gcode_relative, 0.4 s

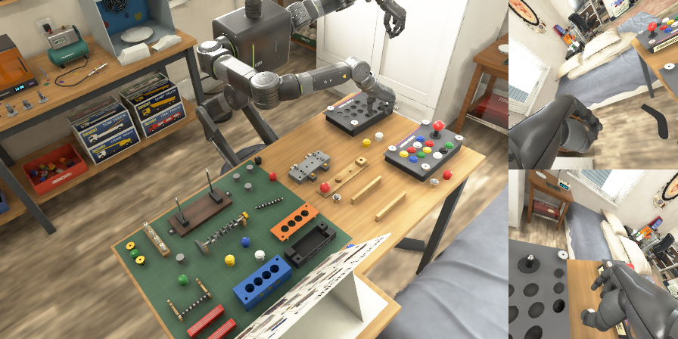R 583 123 890, 0 0 -100, 64 77 0, 25, tips 15 19 125, 15 74 125, 6 44 74, -10 40 66, -22 39 59. L 369 462 993, 0 0 -100, -95 -31 0, 0, tips 12 -44 121, 24 -47 125, 7 -54 126, -10 -42 61, -22 -40 55. Base. Camera 1192 -866 1735, -59 40 -70, 63 77 -10

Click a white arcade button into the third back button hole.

T1 G91 G1 X28.8 Y-27.3 Z-13.4 A0.0 B0.0 C-5.0 S20.2
T1 M100 (thumb) 0.2 4.2 -0.7
T1 M100 (index) 0.4 -6.1 -0.8
T1 M100 (middle) -0.1 0.3 -1.9
T1 M100 (ring) 0.1 0.1 -1.0
T2 G91 G1 X0.0 Y0.0 Z0.0 A0.0 B0.0 C0.0 S0.4
